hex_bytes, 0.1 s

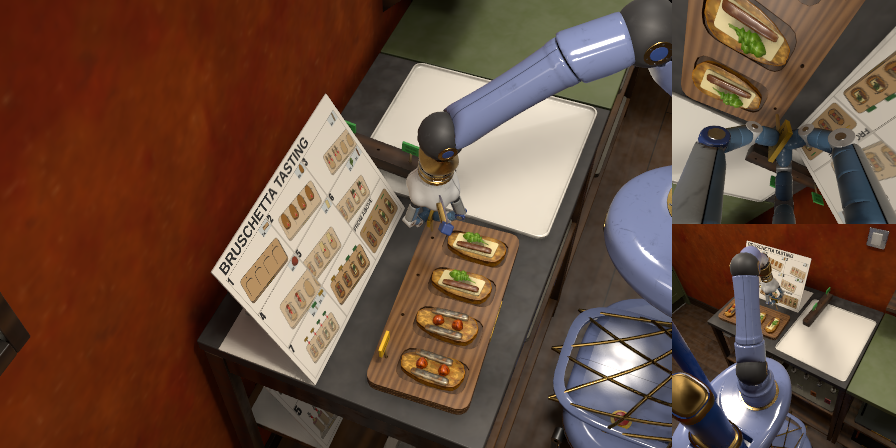R 82 1189 948, -5 98 17, -93 -11 34, 2, tips 0 -14 133, 6 3 132, -5 3 133. Base. Camera 1309, -6 78 62, 100 7 0

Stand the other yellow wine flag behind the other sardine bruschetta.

97480E7E082B8007E5FFF800800800800800800800800800800800800
